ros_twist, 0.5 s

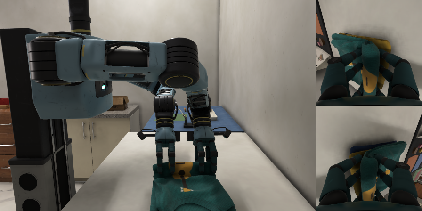R 436 -70 856, 1 -54 -84, 2 -84 54, 27, tips 19 -23 130, 19 20 129, -19 20 129, -19 -19 129. L 311 -73 856, 1 -54 -84, -2 84 -54, 30, tips 19 24 130, 19 -23 130, -19 -23 130, -19 21 130. Base. Camera 320 -741 1173, -4 99 -17, 100 4 -3

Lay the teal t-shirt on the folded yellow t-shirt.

right_twist: {linear: {x: -0.001, y: 0.053, z: -0.003}, angular: {x: 0.22, y: 0.00, z: 0.00}}
right_gripper: {position: 0.050}
right_thumb: {thumb_x: 0.000, thumb_y: -0.021, thumb_z: 0.002}
right_index: {index_x: 0.000, index_y: 0.027, index_z: 0.005}
right_middle: {middle_x: 0.000, middle_y: 0.026, middle_z: 0.005}
right_ring: {ring_x: 0.000, ring_y: -0.029, ring_z: 0.003}
left_twist: {linear: {x: -0.002, y: 0.052, z: -0.002}, angular: {x: 0.22, y: 0.01, z: 0.00}}
left_gripper: {position: 0.030}
left_thumb: {thumb_x: 0.000, thumb_y: 0.000, thumb_z: 0.000}
left_index: {index_x: 0.000, index_y: -0.002, index_z: 0.002}
left_middle: {middle_x: 0.000, middle_y: -0.001, middle_z: 0.002}
left_ring: {ring_x: 0.000, ring_y: 0.001, ring_z: 0.002}
cmd_vel: {linear: {x: 0.000, y: 0.000}, angular: {z: 0.000}}
